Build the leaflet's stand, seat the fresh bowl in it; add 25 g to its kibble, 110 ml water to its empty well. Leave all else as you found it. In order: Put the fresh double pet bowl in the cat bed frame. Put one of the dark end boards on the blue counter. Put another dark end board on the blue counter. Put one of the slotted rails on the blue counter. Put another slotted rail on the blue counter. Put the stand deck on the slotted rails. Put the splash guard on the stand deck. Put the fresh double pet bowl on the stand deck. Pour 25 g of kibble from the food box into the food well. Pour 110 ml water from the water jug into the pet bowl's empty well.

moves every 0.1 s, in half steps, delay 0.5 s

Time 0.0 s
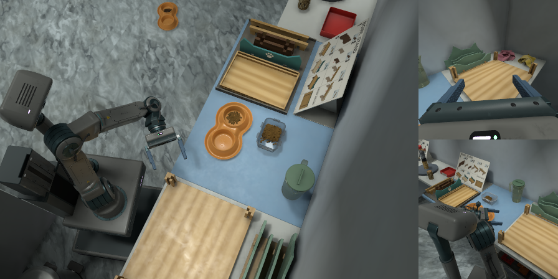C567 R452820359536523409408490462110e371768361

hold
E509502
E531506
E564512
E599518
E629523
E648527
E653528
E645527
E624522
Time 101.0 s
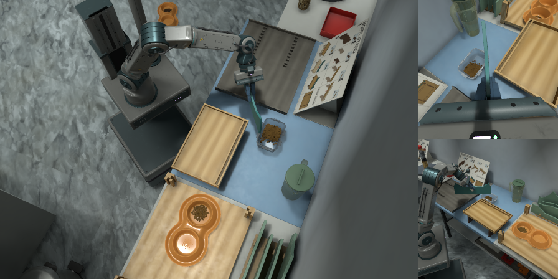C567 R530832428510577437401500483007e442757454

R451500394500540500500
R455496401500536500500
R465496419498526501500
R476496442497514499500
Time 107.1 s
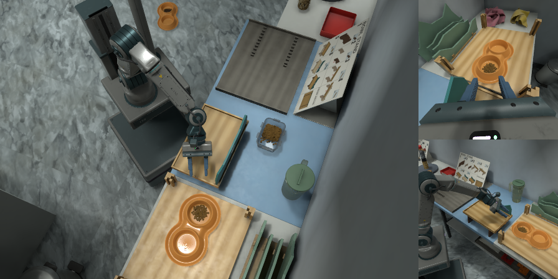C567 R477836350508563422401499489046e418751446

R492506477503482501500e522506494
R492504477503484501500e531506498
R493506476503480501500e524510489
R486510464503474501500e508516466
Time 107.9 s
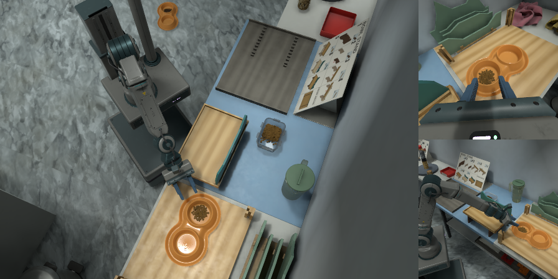C567 R470842334538566435413500450046e419754439

R488514454506460506500
R489512453507462508500
R491512457507466508500
R495510464505472509500
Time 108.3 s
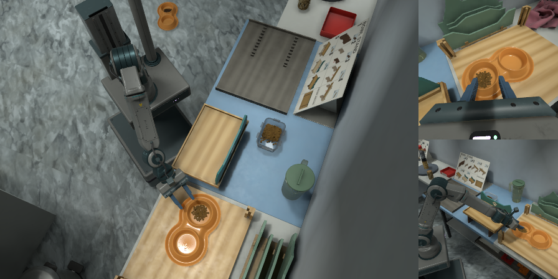C567 R467845325550569448428501431046e419760427

R496508472504480507500
R498502485
hold
hold
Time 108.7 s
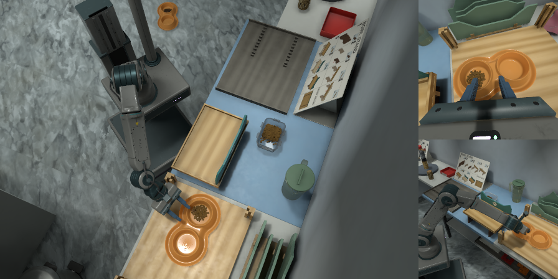C567 R464848315558575469452501413046e419769414

hold
hold
R500500500
hold
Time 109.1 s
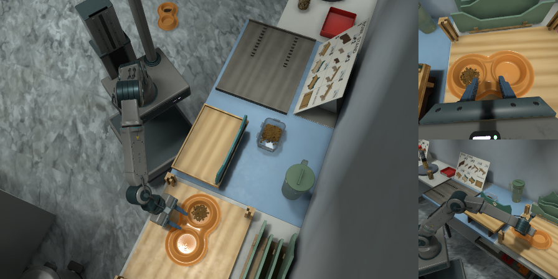C567 R464849311558577475460501409046e420774408

R502500499
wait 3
R510514494497500499500
R522528490
R530538488
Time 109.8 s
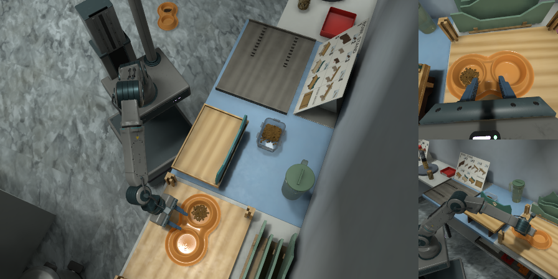C567 R464849311559577475459501409046e420774408

R530538488
R527538487
R525538488
R524534489
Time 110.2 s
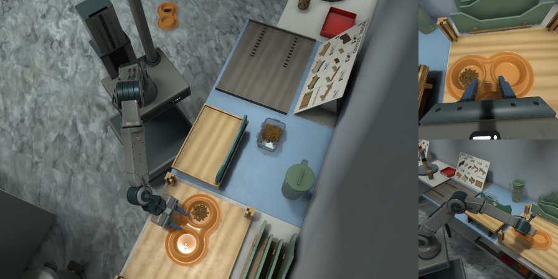C567 R466851310559577474459500409046e421776407

R520530491
R513518495
hold
hold
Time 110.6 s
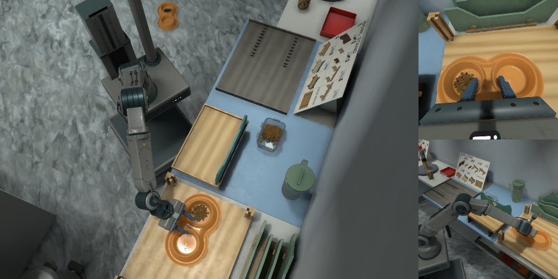C567 R471859307559577474459500409046e424781403

R500500500498500501460
R500500500500500500460
R500500500500500500460
hold
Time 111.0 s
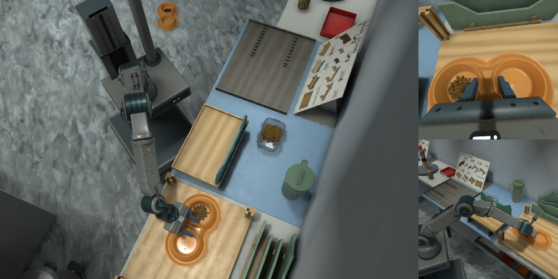C567 R474863306559577474459500409046e425784401

hold
hold
R500476500
R500450500
